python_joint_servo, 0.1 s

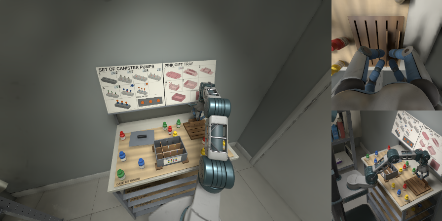R joints 38 -18 39 65 0 76 23, 638 -273 118, 0 0 -100, 72 -70 0, 23, tips 0 -21 157, 21 0 158, 0 21 158, -21 0 157. Torso joints 577. Base. Camera 25 143 704, 78 -18 -60, -22 -97 0
arm.servo_j([0.670, -0.308, 0.675, 1.133, -0.003, 1.334, 0.409])
arm.gripper.move(0.023)
arm.move_thumb(0.000, -0.021, 0.157)
arm.move_index(0.021, 0.000, 0.158)
arm.move_middle(0.000, 0.021, 0.158)
arm.move_ring(-0.021, 0.000, 0.157)
torso.move(0.577)
base.move(0.000, 0.000, 0.000)

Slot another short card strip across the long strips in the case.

arm.servo_j([0.672, -0.310, 0.681, 1.147, -0.002, 1.313, 0.409])
arm.move_ring(-0.021, 0.000, 0.158)
